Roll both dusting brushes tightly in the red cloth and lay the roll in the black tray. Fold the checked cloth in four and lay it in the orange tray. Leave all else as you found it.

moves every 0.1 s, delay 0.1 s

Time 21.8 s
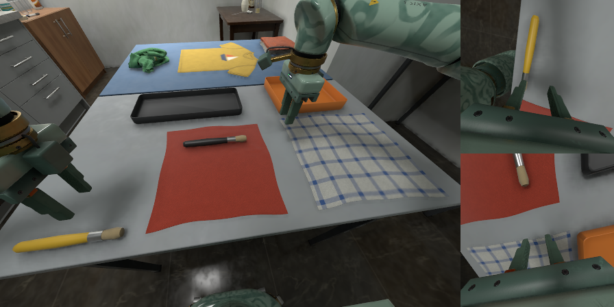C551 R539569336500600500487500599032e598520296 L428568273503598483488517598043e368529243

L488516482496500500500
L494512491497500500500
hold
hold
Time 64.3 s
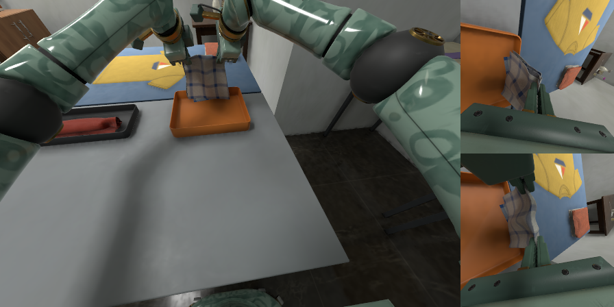C551 R491551390472573562488434574004e557524307 L465550387506574567488434574004e424532292

R504525477 L504524476
R504528472 L505527472501500500500
R505531469 L505530468
R505529468500500499500 L505529467
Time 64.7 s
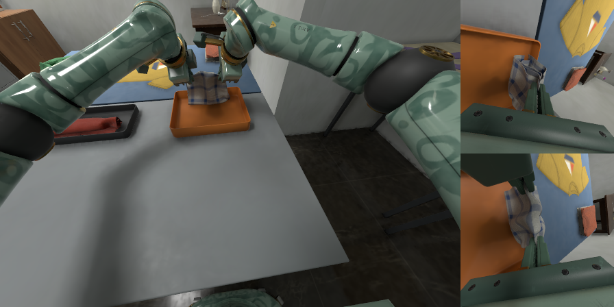C551 R492562381471573562488433573004e566529307 L466561377506573568488433573004e416540289

R506528466e521515498 L506528466
R505526467500500500500 L506527466
R505524470 L505524469
R504520473 L504520472
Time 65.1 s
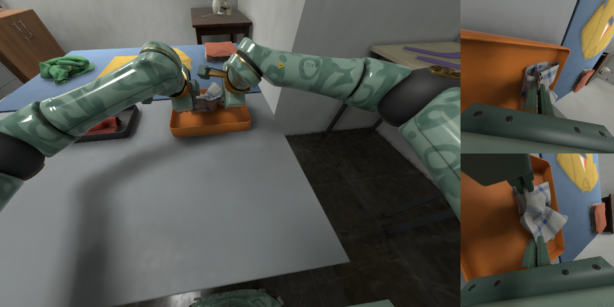C551 R494574366471573562488433573004e576535306 L469573363506573568488433573004e407548285

R504516477 L504515476
R503511482 L503511482
R502506490 L502506490
hold
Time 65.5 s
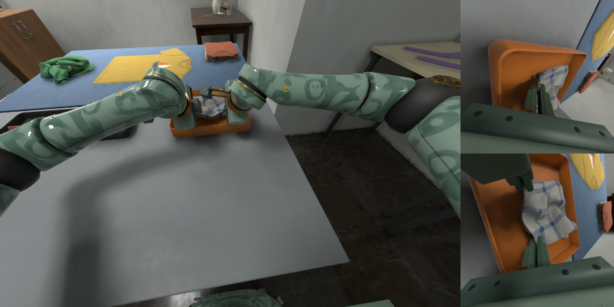C551 R496580358471573562488433573004e581538305 L470579354506573568488433573004e404552283

hold
L500499499
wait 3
R502499497 L499499497
R503499495 L498499495
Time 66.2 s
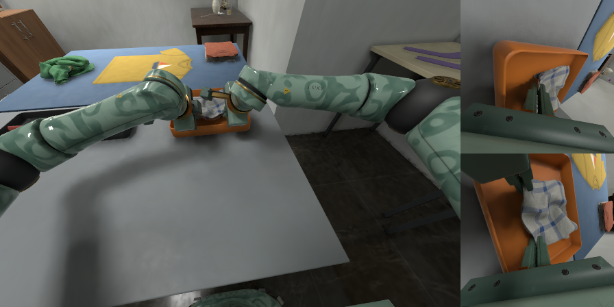C551 R496581358471573562488433573004e581538305 L470580354506573568488433573004e404552282

R504499495 L498499494
R504500495 L498500494
R503500497 L499500496
hold
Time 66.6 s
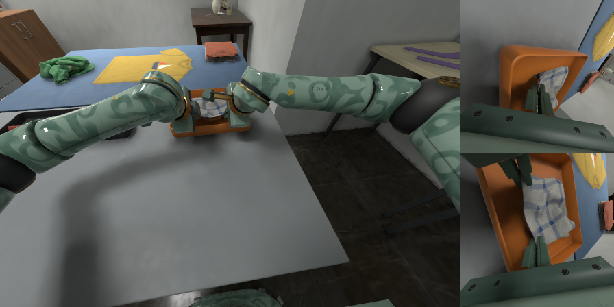C551 R497581356471573562488433573004e583538305 L469580352506573568488433573004e402552282

R500499499 L500499499
hold
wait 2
R498491508 L498491508
R496483517 L495483518
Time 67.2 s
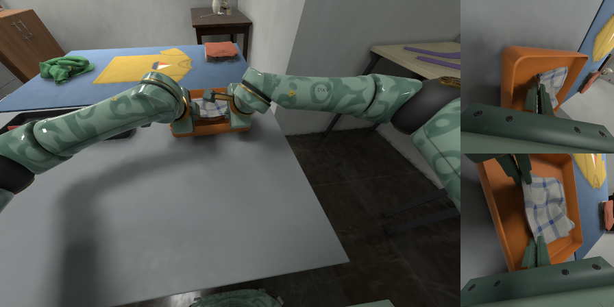C551 R497580357471573562488433573004e582537305 L469578352506573568488433573004e402552282

R494476524 L494476525499500499500
R495472528499500499500 L495473527
R495469529498500499500 L496470528498500500500
R495469528497500500500 L496469528497500500500
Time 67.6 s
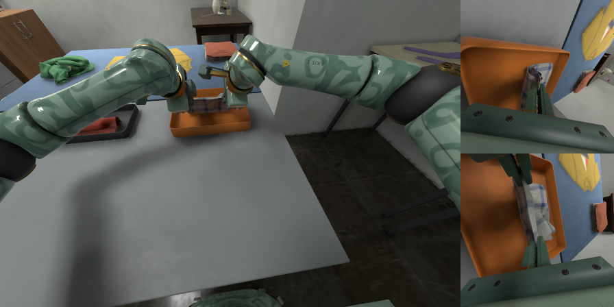C551 R495570367472574561488434574004e578534306 L467569362506574567488434574004e405547284

R496469526496499500500 L496468527497499499500
R496468524496499499500 L496468525497499499500
R497469520496500499500 L496469520497500500500
R497470516497500500500 L497470517496500500500
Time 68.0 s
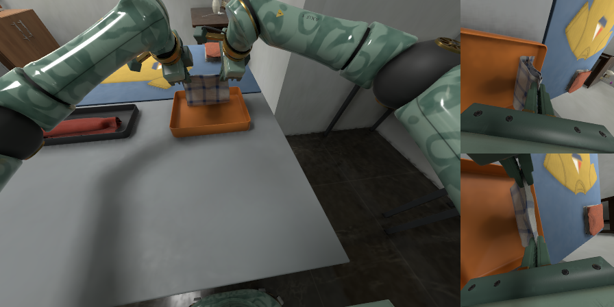C551 R493557378473578556486439578004e568526307 L465556374507578562487439578004e413538289

R498474512497500500500 L498474512497500500500
R498479509498500500500 L499479509498500500500
R499488504499500500500 L498488504499500500500
L500495501
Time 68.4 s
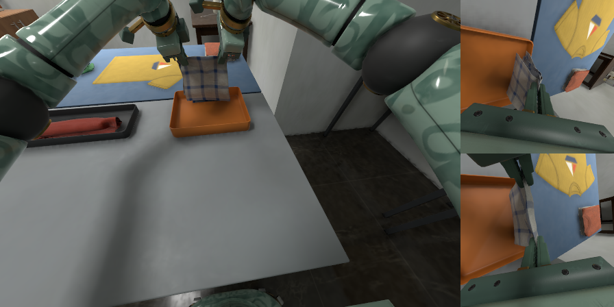C551 R493547383473581552486443581004e558519306 L464546379507581558487443581004e422529291

hold
hold
R500499499
hold
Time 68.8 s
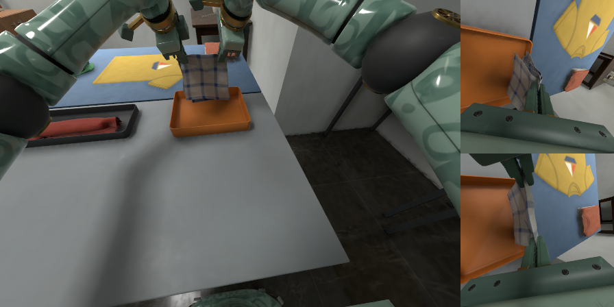C551 R493547383473581553486443581004e558519306 L464546379507581558487443581004e422529291

hold
hold
hold
hold
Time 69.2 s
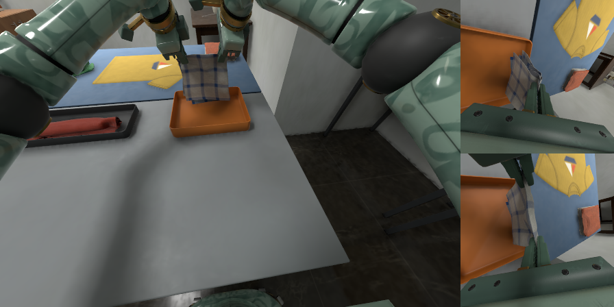C551 R493547383473581553486443581004e558519306 L464546379507581559487443581004e422529291

hold
hold
hold
hold
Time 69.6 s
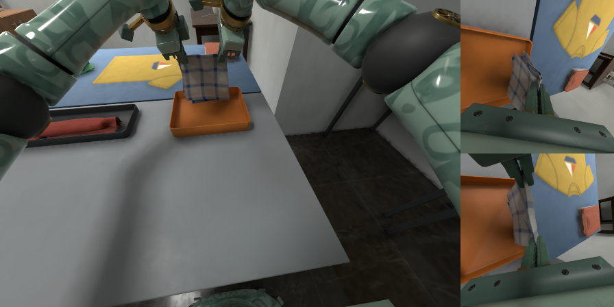C551 R493547383473581553486443581004e558519306 L464546379507581559487443581004e422529291

hold
hold
hold
hold
